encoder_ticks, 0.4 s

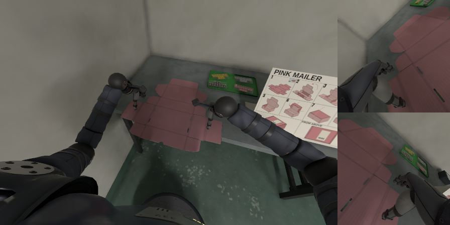R joints 56 27 -70 102 30 -85 67, 556 -67 55, -4 0 -100, 100 -1 -4, 91, tips 15 -6 124, 21 99 126, 4 100 126, -12 101 122, -28 99 105. L joints 22 29 -5 101 28 -86 9, 566 325 54, -6 0 -100, -100 1 6, 90, tips 15 6 124, 21 -97 126, 5 -100 125, -12 -101 122, -28 -100 105. Torso joints 658. Base. Head 16 51. Camera 124 22 584, 60 18 -78, 28 -96 0
2689,2359,1252,3212,2387,1082,2811,91,15,-6,124,21,99,126,4,100,126,-12,101,122,-28,99,105,2302,2380,1991,3199,2366,1065,2153,90,15,6,124,21,-97,126,5,-100,125,-12,-101,122,-28,-100,105,658,0,0,2048,2235,2627

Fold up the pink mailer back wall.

2645,2395,1164,3378,2148,1078,2904,92,15,-7,124,21,100,125,4,100,125,-12,101,122,-28,101,105,2345,2368,2017,3158,2393,1003,2199,88,15,4,125,21,-98,126,4,-99,125,-12,-98,122,-28,-99,106,659,0,0,2048,2234,2627
